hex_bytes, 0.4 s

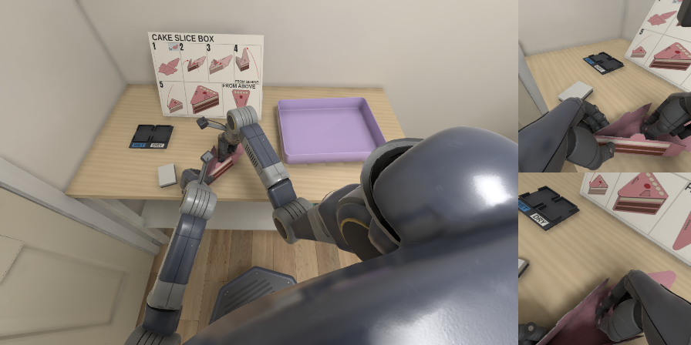R -140 622 446, -26 89 -39, -23 33 91, 0, tips 14 34 124, 19 44 123, 6 43 70, -10 41 63, -21 39 57. L -173 596 357, 31 78 54, 92 -9 -39, 20, tips 15 -33 124, 21 -71 125, 4 -66 125, -12 -65 122, -28 -67 109. Base. Camera 633, 0 85 53, 100 0 0

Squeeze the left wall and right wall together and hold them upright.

800800800800800800FF48008008008008008008008008008008008008008008007FE7FB80B800800800DA17FA7D97F77FF81E80080081C7F77F38188007FF817800800800800
